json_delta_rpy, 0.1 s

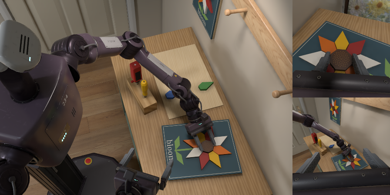R 424 -53 487, 14 91 -39, 99 -10 14, 110. L 598 224 45, 55 -58 -60, -73 -68 0, 54. Base. Camera 525 -348 1340, -17 49 -86, 96 26 -4

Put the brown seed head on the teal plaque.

{"left": {"grip": 0.63}}
